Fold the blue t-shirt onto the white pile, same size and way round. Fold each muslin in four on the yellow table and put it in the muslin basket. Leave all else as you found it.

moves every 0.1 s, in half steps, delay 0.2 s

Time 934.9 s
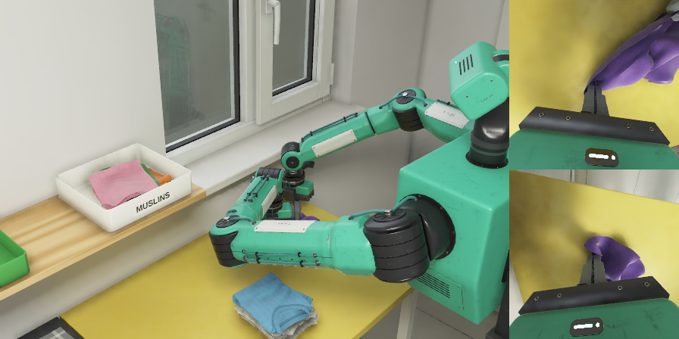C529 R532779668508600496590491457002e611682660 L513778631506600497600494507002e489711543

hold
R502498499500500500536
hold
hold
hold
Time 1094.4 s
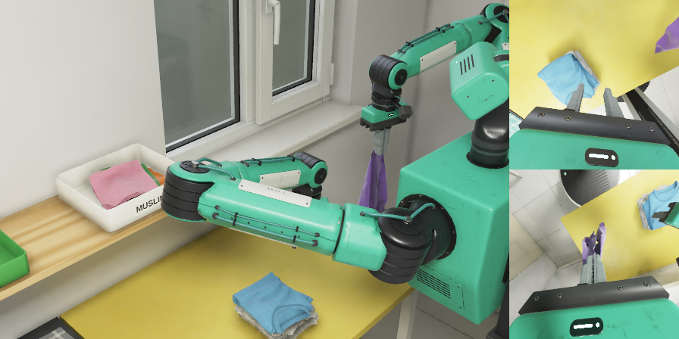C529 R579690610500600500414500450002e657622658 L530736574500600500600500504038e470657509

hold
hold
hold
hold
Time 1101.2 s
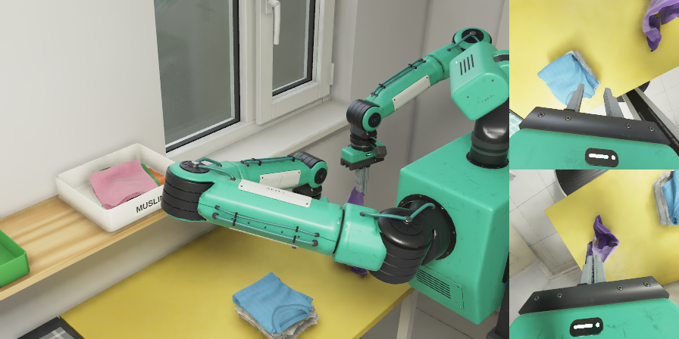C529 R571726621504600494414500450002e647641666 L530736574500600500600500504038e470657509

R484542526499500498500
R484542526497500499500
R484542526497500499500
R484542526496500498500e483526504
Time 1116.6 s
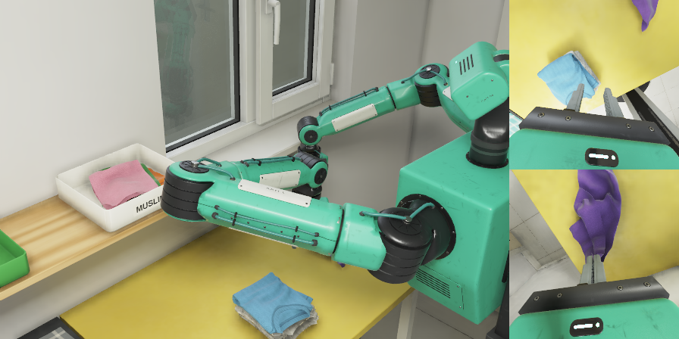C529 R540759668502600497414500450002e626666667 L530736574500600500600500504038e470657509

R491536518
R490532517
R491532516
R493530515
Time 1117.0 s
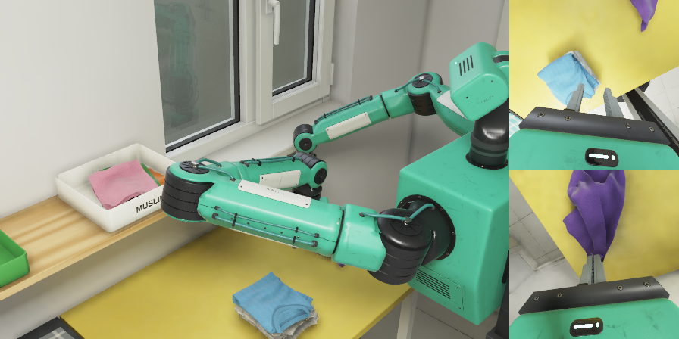C529 R538768673502600497414500449002e622672666 L530736574500600500600500504038e470657509

R495526513
R495522511
R497520509
R497516507
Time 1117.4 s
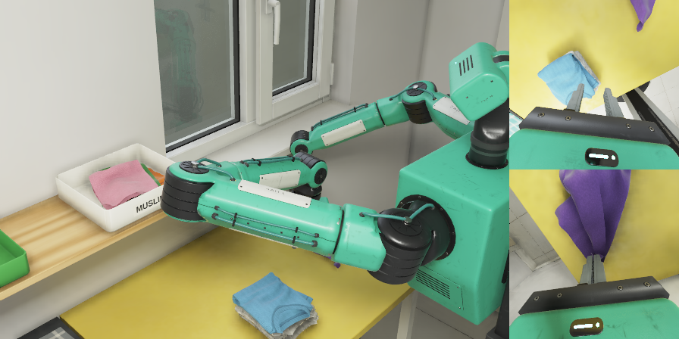C529 R536774676502600497414500450002e619678665 L530736574500600500600500504038e470657509

R499508503
hold
R502498499
hold
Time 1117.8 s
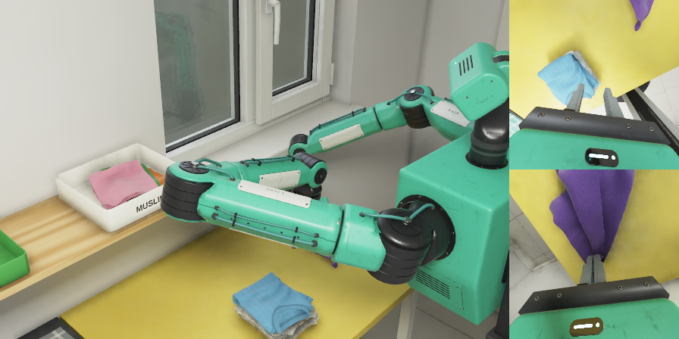C529 R536778678502600497414500450002e617681664 L530736574500600500600500504038e470657509

hold
hold
L505500507500498500532
L509502516500496500500
L511504524500494500500
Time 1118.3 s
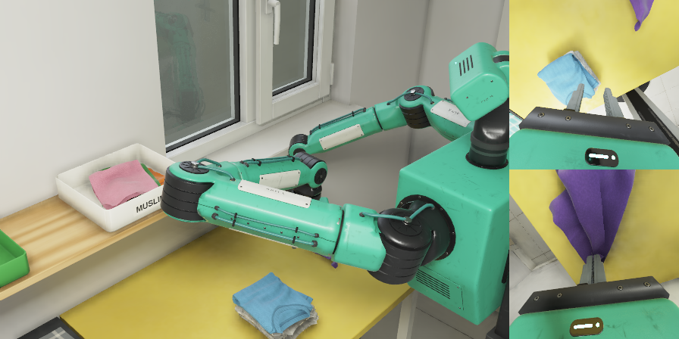C529 R536778678502600497414500450002e617681664 L530736574500600500600500504039e470657509

L515504529500492500500
L515504533501492502500
L518506536501492502500
L521508541502490499500
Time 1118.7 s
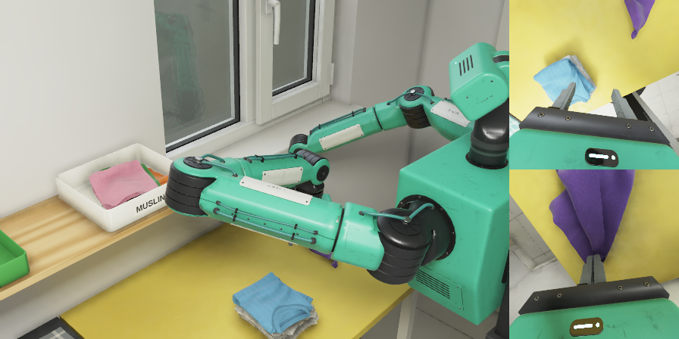C529 R536778678502600497414500450002e617681664 L533738580500600499600500509070e471658515

L520508547502488499500
L518510548500488500500e519504552
L520512550500488500500
L522512553501488502500
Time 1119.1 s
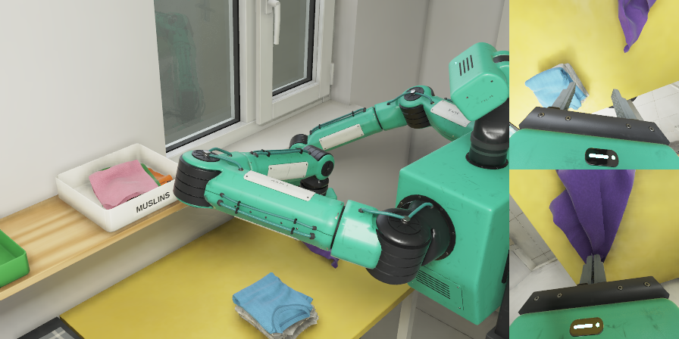C529 R536778678502600497414500450002e617681664 L537740590500600500599500517070e474659525

L522514553501486502500
L522514553502486499500
L520516554502488499500
L520518554501488502500e531512552
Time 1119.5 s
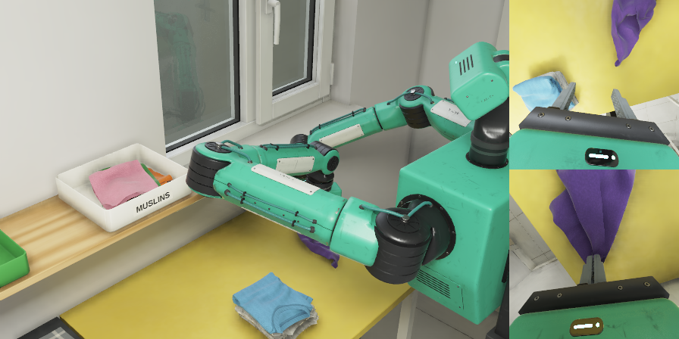C529 R536778678502600497414500450002e617681664 L541743602500600499596501527070e479661537

L520518554501488502500
L519520552503490501500
L517522554502490499500
L515522550500490500500
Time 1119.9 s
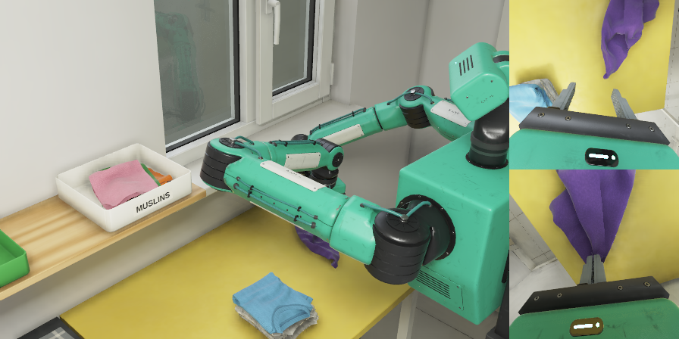C529 R536778678502600497414500450002e617681664 L546747614500600499593501535070e485664548

L516520547501492502500
L516520545503492501500
L515520543503492501500e530516533
L512520538500492500500
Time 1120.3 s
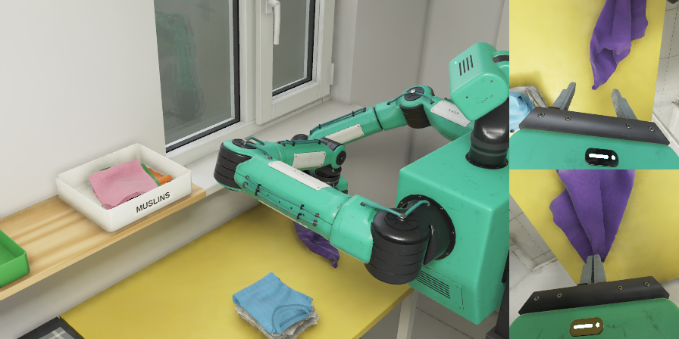C529 R536778678502600497414500450002e617681664 L549752625500600499591501542070e492669556

L510518536500492500500
L510516532503494501500
L508514526503494501500
L506512520
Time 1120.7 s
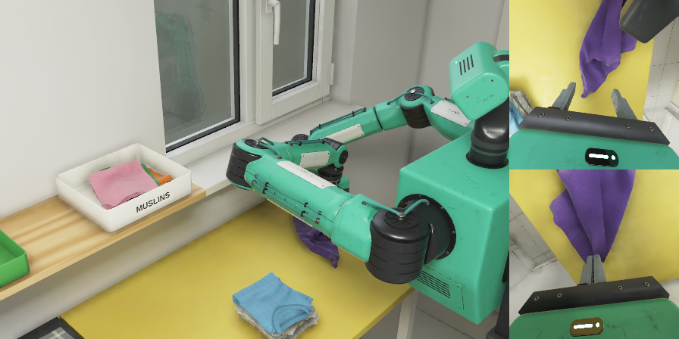C529 R536778678502600497414500450002e617681664 L552757634500600499588501547070e498673563

L506508515500496500500
L503504508
hold
L501498497
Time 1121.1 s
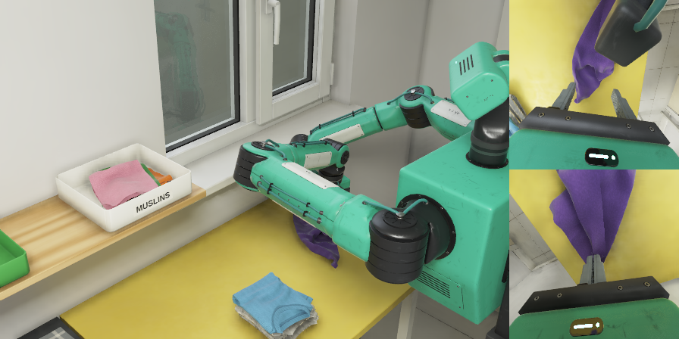C529 R536778678502600497414500450002e617681664 L553760639500600499586501551070e502676567

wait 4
L498498497
hold
L501498497
hold
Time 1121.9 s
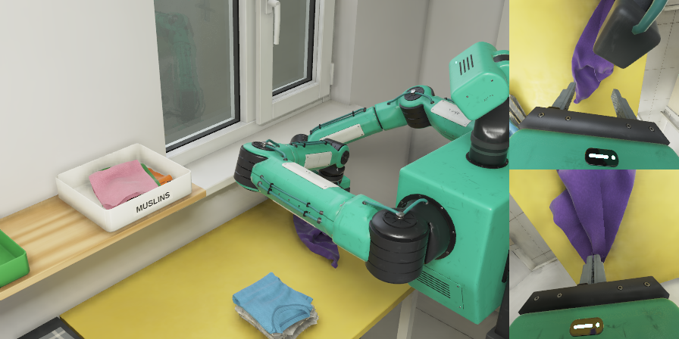C529 R536778678502600497414500450002e617681664 L553760639500600499586501551070e502676567

hold
R501498497498496504500 L501500497502508499464
R501496497496490508500 L501502497504514499500
R502498499496486508500 L502502499504516499500
R502498499494484509500 L502504499503520498500
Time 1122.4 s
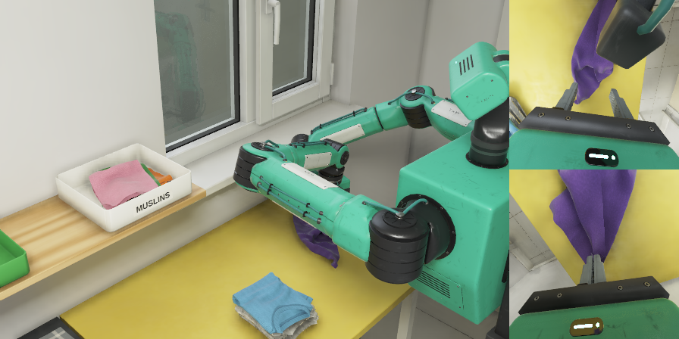C529 R536778678500600496415498447002e618681664 L553760639500600500588500547051e502676567

R501498497494482512500 L500506500503524498500
R502498496494482512500 L500506500504524499500e500502500
R502498496491482511500 L500506500504526499500
R501496494492480513500 L502506499504528499500
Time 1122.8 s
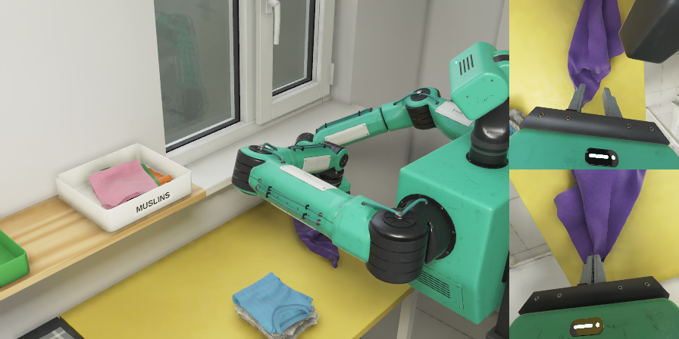C529 R536778678494599491423489437002e622683666 L553762640502600503595497532034e501678566

R501498497492480513500 L502508499505528497500
R501498497494482512500 L501508502505530497500
R501498497492482510500e507514500 L501510502506530498500
R502498496492482510500 L500510500506530498500
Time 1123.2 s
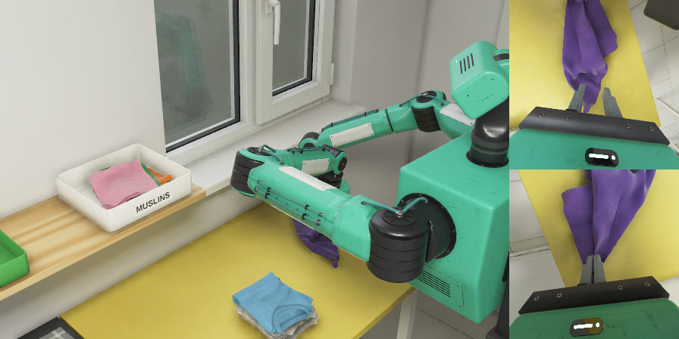C529 R536778678486598483434478428002e627686667 L554763640504600506599495512034e500679565

R502496496494486509500 L500510500506530498500
R501496497496488508500 L501510502507530500500
R501498497 L503510501507530503500e499506498
L501512502507530503500e502506499
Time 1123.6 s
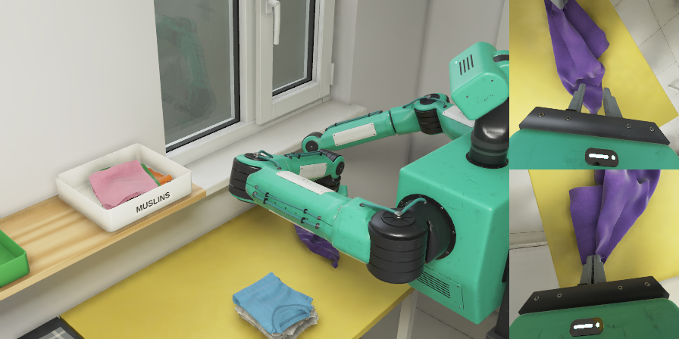C529 R536778678482596477445470422002e630689668 L554766641507599509599494488034e499682564

L499512503507528500500e499508498
L498510501507526500500e498512497
L500512500506526501500e497516495
L501508502506526501500
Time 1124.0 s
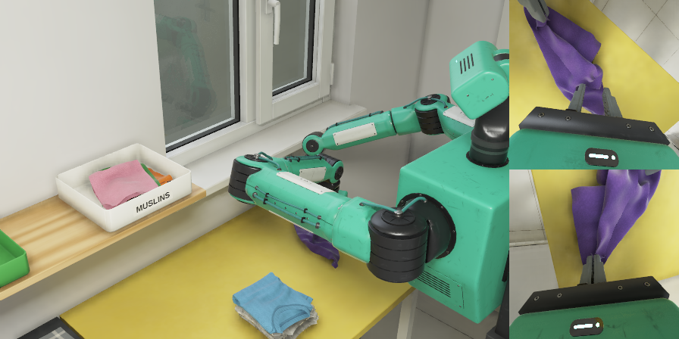C529 R536778677481595476447469421002e630689668 L554769642508599513594497466034e499682563

L503512501506524501500
L501508502504520499500
L500508500504518499500
L500506500504514499500
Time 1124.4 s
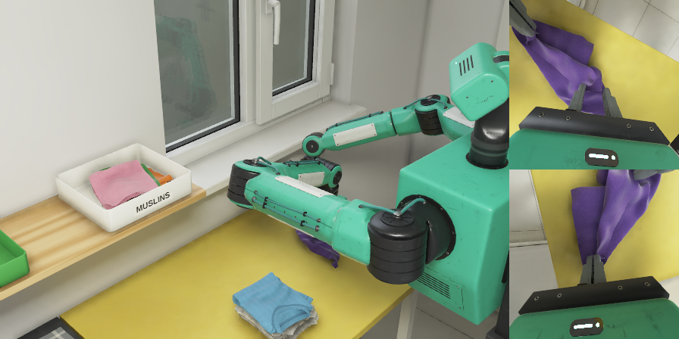C529 R536778678481595476447469421002e630690668 L554772643511598515586499449034e498685563

L500504500503508501500
hold
L501498497
hold
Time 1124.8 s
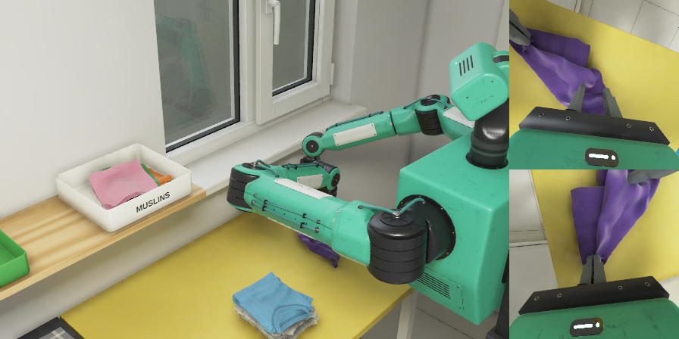C529 R536778678481595476447469421002e630690668 L554773643512598517581500442034e498687562

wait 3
R499496496
hold
hold
R501498497
hold
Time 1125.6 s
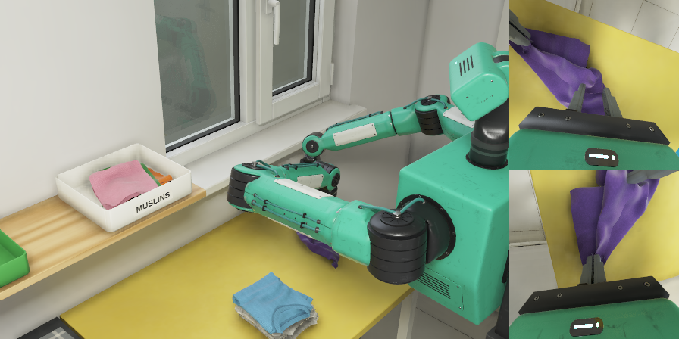C529 R536778677481595476447469421002e630689668 L554773643512598517581500442034e498687562

L499500498
L497502502500502500500
L495506503500504500500
L493510505500504500500
L495512503500504500500
L500514500
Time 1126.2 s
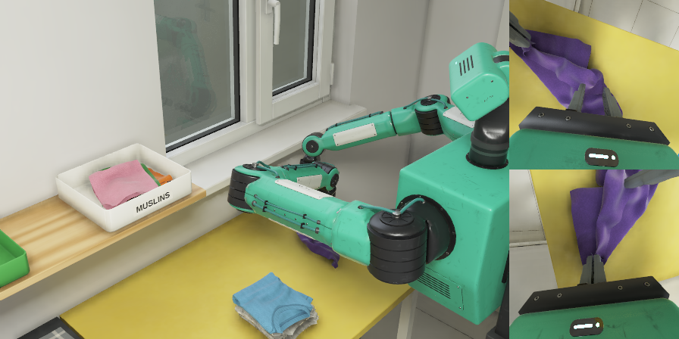C529 R536778677481595476447469421002e630689668 L553775644512598516580500440034e498688562

L502514499
L502510499
L500506500
hold
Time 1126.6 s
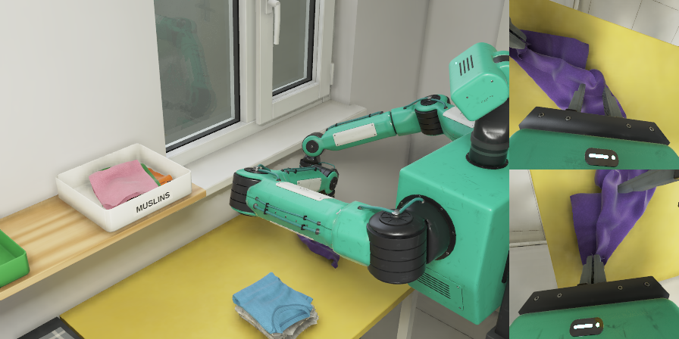C529 R536778677481595476447469421002e630689668 L553778645513598516579500439034e499690563

hold
L499498496
hold
R501498497500498500500 L501500497
L501502497
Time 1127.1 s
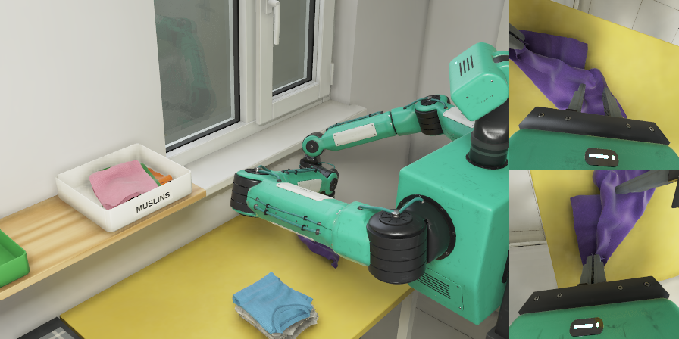C529 R536778677481595476447469421002e630689668 L553779645512598516579500439034e500691563

L501504497
L499506498
L501504497
hold
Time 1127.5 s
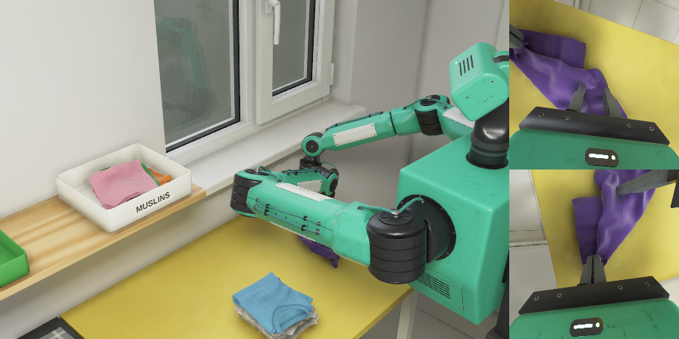C529 R536778677481595476447469421002e630690668 L553779645512598516579500439034e500691563

hold
hold
L499498498500502500497
hold
L501498497502500499497
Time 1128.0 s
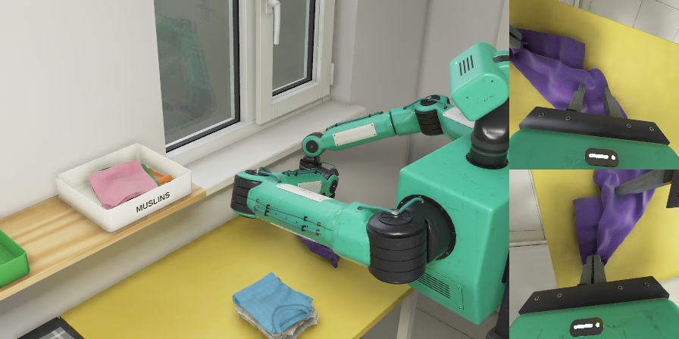C529 R536778677481595476447469421002e630690668 L553780645512598516579500439034e500692563

hold
L501498497500500500497
hold
L501498497500500500497
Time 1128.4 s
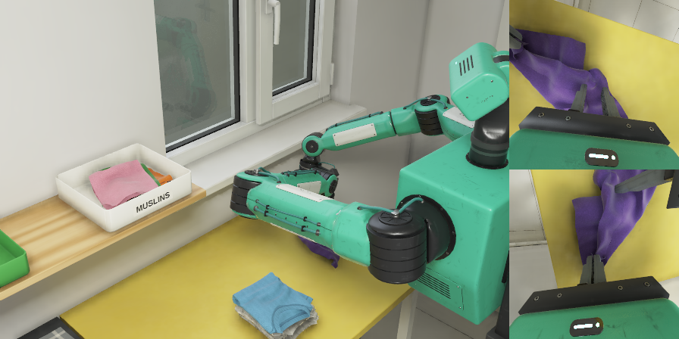C529 R536778677481595476447469421002e630690668 L553780645513598517579500439028e500692562

hold
L501498497500500500497
hold
L501498497500500500497
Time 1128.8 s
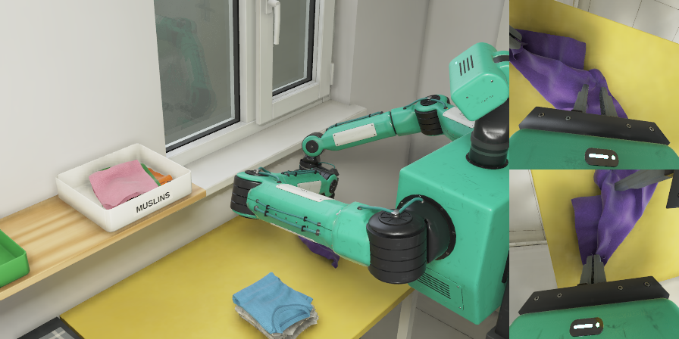C529 R536778677481595476447469421002e630690668 L553780645513598516579500439022e500692563

hold
L499498498500500500497
hold
L501498497501500502497
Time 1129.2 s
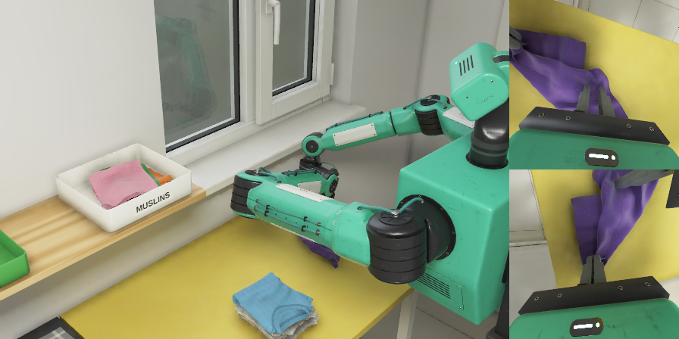C529 R536778677481595476447469421002e630690668 L553780645513598516579500439016e500692563

hold
L501498497500500500497
hold
L501498497502500499497
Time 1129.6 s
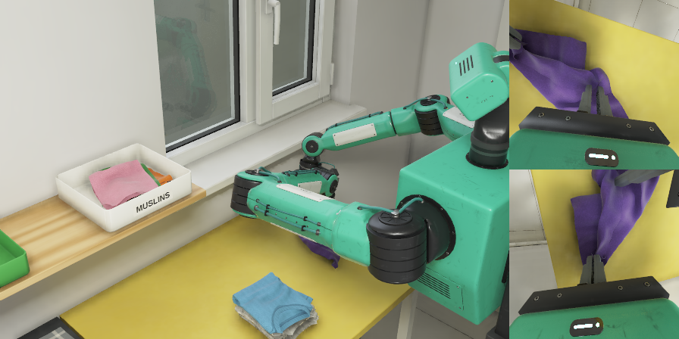C529 R536778677481595476447469421002e630690668 L553780645512598516579500439010e500692563

Le501496502
hold
hold
hold
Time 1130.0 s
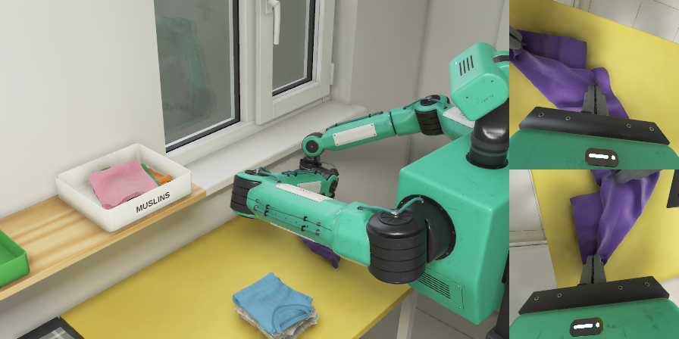C529 R536778677481595476447469421002e630690668 L553780645513598517579500439001e500691563

L499498498500500500508
hold
hold
L501498497
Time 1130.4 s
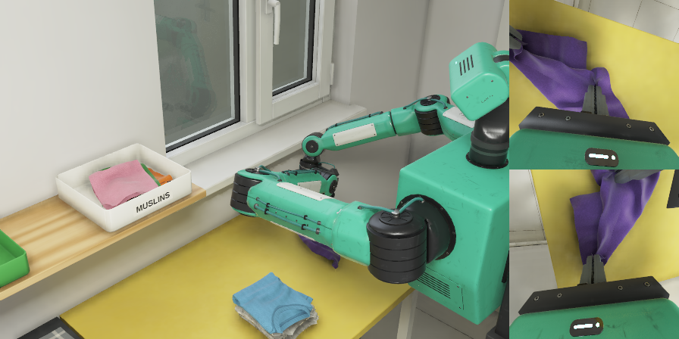C529 R536778677481595476447469421002e630690668 L553780645513598517579500438002e500691563

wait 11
L501498497500500500490
hold
hold
hold
hold
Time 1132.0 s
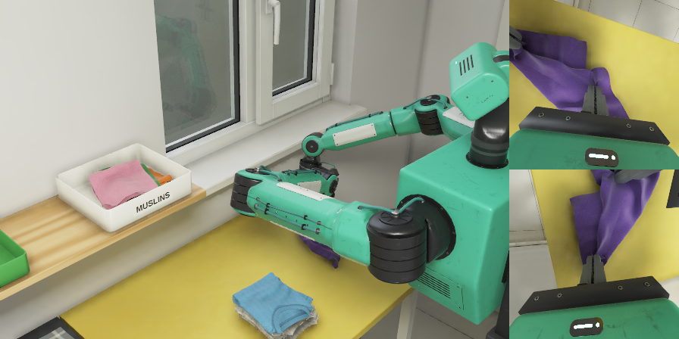C529 R536778677481595476447469421002e630690668 L553780645513598516579500438001e500691563

R502492496 L499492496
R504488495502500499500 L500484493499502503500
R504484495 L499478488498504504500
R503482493502500496500 L501476487498506504500
R504480492 L498474487501506504500
R504478492502500496500 L497472485499506506500
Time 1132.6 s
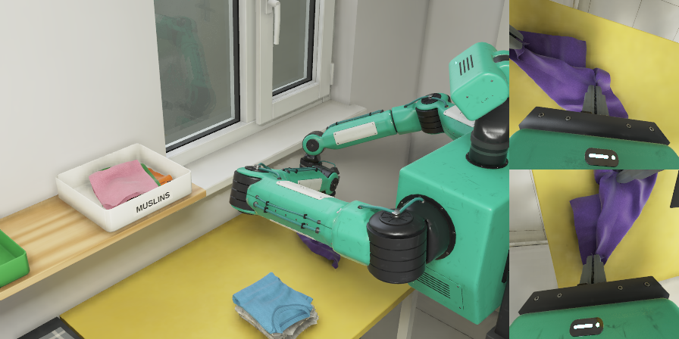C529 R537776677482595476447470420002e631688668 L553777644511598516578501437001e499689563

R507474493502500496500 L497468485499506506500
R508472490502498496500e496480501 L499468484499506506500
R508472490502500496500e496478501 L495466482499510506500
R506470488502500496500 L492466481498516504500
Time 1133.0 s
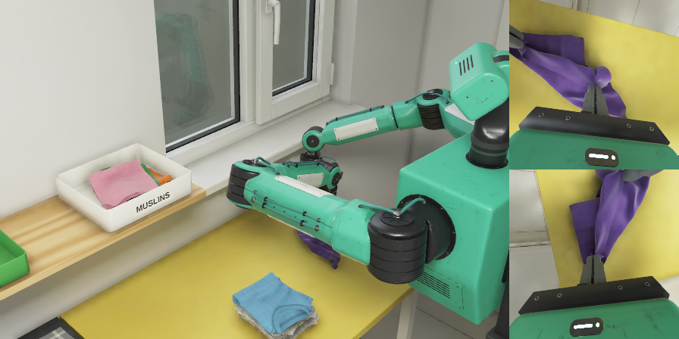C529 R537771676485596478446473420002e631685669 L552772642508599515575504434001e498684562

R509470489501500494500 L490466482499518503500
R509468489501502494500 L491466480501518504500
R511468488502502496500 L490466478499518506500
R511468488502500496500 L490466478499518506500e488474489
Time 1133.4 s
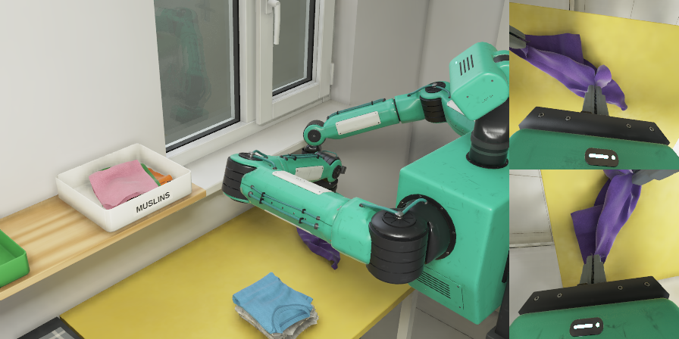C529 R539765674488597479445476420002e632679669 L551764638506599513567506426001e495679560

R511468488502500496500 L490468478501518504500
R511470488502500496500 L488468479501518504500
R511470488502500496500 L485470479499518506500
R510468486501500494500 L485470479499516506500
